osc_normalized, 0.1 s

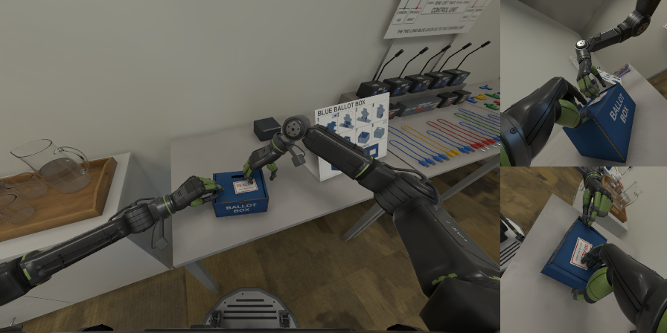R 481 -40 111, 3 -7 -100, -8 99 -7, 59, tips 15 10 124, 21 84 125, 4 84 125, -12 84 122, -27 86 109. L 419 107 112, 44 -66 -61, -32 52 -79, 1, tips 15 -37 123, 15 -64 125, 6 -44 74, -10 -40 66, -22 -39 60. Base. Head 0 46. Camera 98 1 571, 70 0 -72, 0 -100 0

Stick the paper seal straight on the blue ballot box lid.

[0.000, 0.000, 0.000, 0.000, 0.000, 0.000, -0.17, 0.000, 0.000, 0.000, 0.000, 0.000, 0.000, 0.000, 0.000, 0.000, 0.000, 0.000, 0.000, 0.000, 0.000, 0.000, -0.001, -0.002, 0.024, -0.004, -0.003, -0.005, 0.45, 0.003, 0.009, -0.002, 0.000, 0.000, 0.000, 0.000, 0.000, 0.000, 0.000, 0.000, 0.000, 0.000, 0.000, 0.000, 0.000, 0.000, 0.000, 0.000, 0.000]
